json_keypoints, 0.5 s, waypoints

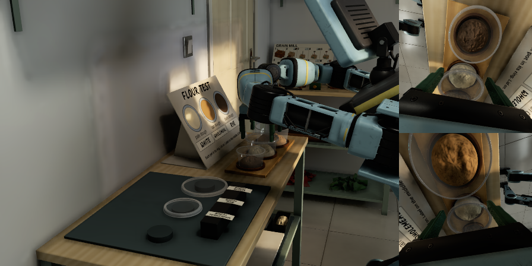R 570 -185 904, -3 14 -99, -100 -9 1, 96. L 560 -76 899, 1 -14 -99, 100 9 0, 96. Base. Camera -28 1339 1370, 48 -83 -28, -87 -50 -3
{"right": {"points": [572.6, -202.1, 1022.3, 627.2, -179.7, 902.9, 511.8, -190.2, 904.4]}, "left": {"points": [558.5, -59.5, 1017.9, 618.1, -71.1, 899.2, 502.4, -81.3, 898.9]}, "base": [0.0, 0.0, 0.000]}

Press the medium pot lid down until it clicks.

{"right": {"points": [572.4, -199.3, 1021.3, 627.0, -177.0, 901.8, 511.6, -187.4, 903.3]}, "left": {"points": [559.4, -62.5, 1017.1, 619.0, -73.9, 898.5, 503.4, -84.2, 898.1]}, "base": [0.1, 0.1, 0.000]}
